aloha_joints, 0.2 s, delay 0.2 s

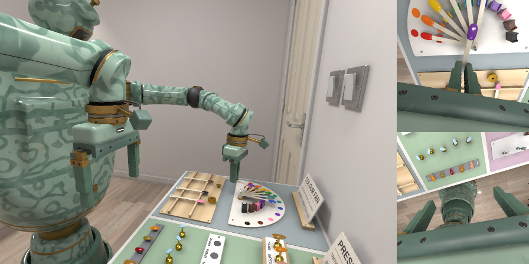R joints 123 40 -103 126 136 -98 113, 385 -141 180, 0 0 -100, 0 -100 0, 110. L joints 98 38 -98 85 120 -97 65, 558 221 59, -1 -1 -100, -20 -98 1, 7. Torso joints 274. Base. Camera 653 -420 366, -32 92 -23, 94 34 2
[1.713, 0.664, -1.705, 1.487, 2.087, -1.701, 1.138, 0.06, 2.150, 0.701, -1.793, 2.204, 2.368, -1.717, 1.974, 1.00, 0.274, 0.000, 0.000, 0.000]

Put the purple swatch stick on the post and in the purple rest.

[1.672, 0.454, -1.648, 1.151, 2.092, -1.731, 0.882, 0.06, 2.150, 0.701, -1.792, 2.203, 2.369, -1.717, 1.974, 1.00, 0.274, 0.000, 0.000, 0.000]
